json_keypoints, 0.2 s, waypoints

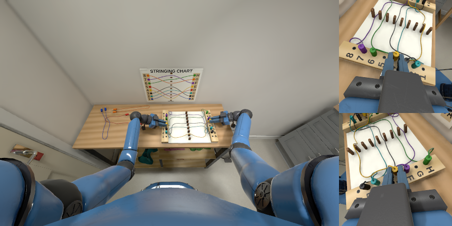R 585 -328 870, 21 79 -58, 97 -26 0, 14. L 556 32 870, 12 -81 -57, -99 -15 0, 14. Base. Camera 104 -1 1597, 60 -1 -80, -1 -100 0
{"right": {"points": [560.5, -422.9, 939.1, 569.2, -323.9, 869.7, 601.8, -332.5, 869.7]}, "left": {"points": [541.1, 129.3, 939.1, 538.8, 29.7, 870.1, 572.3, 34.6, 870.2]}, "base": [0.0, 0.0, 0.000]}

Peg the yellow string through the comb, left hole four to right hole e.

{"right": {"points": [560.6, -422.8, 932.8, 576.0, -325.7, 863.3, 595.3, -330.8, 863.3]}, "left": {"points": [541.1, 129.1, 933.0, 545.8, 30.6, 863.8, 565.6, 33.6, 863.9]}, "base": [0.1, -0.1, 0.000]}
